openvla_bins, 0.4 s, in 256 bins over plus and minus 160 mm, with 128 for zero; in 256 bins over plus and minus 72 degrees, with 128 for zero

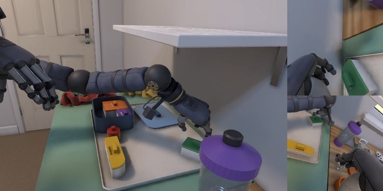R -245 8 392, -3 93 36, 100 5 -4, 96, tips 15 -12 123, 21 106 124, 4 106 125, -13 107 122, -28 104 102. L 164 115 599, 22 67 71, -86 -22 47, 39, tips 15 -10 125, 16 -83 126, 6 -43 74, -10 -40 66, -22 -39 60. Camera 412, 3 -93 -36

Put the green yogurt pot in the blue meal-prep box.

128 128 128 128 128 128 255 128 128 128 128 128 128 128 128 128 128 128 128 128 128 128 134 131 122 129 130 128 102 128 128 128 128 128 128 128 128 128 128 128 128 128 128 128
